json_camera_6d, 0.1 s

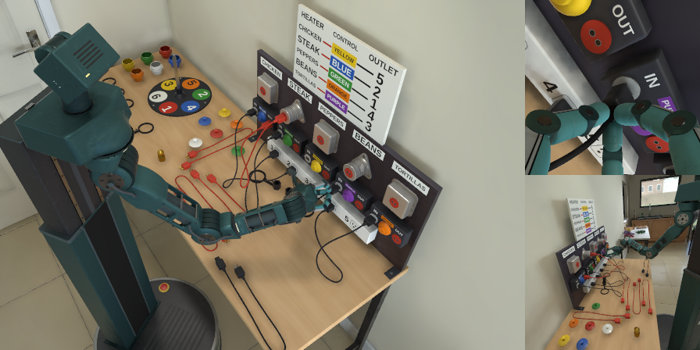R 214 60 1481, 74 -12 66, 67 12 -74, 6, tips 0 -12 152, 9 5 150, -9 5 151. Base. Camera 1308, 1 -68 -73
{"arm": {"position": [0.214, 0.060, 1.481], "rotation": [-0.009, -0.986, -0.168, 0.667, 0.119, -0.735], "gripper": 0.006, "thumb": [0.000, -0.012, 0.152], "index": [0.009, 0.005, 0.150], "middle": [-0.009, 0.005, 0.151]}, "base": [0.000, 0.000, 0.000]}

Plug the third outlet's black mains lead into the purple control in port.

{"arm": {"position": [0.223, 0.053, 1.484], "rotation": [-0.010, -0.986, -0.168, 0.667, 0.119, -0.736], "gripper": 0.000, "thumb": [0.000, -0.006, 0.149], "index": [0.004, 0.002, 0.148], "middle": [-0.001, 0.001, 0.147]}, "base": [0.000, 0.000, 0.000]}
